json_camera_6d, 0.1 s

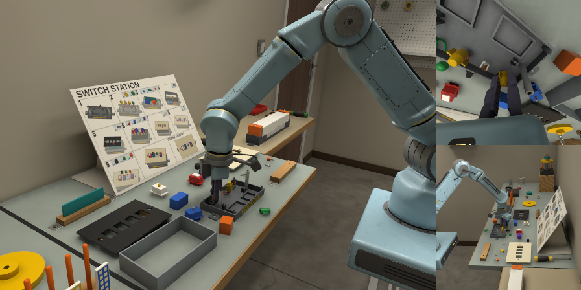R -3 125 816, -6 94 34, 25 34 -91, 13. Camera 437, 5 -94 -34
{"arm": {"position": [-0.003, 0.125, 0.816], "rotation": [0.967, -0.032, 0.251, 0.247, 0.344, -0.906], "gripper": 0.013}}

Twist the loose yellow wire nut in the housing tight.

{"arm": {"position": [-0.004, 0.126, 0.817], "rotation": [0.996, 0.028, 0.087, 0.072, 0.345, -0.936], "gripper": 0.012}}
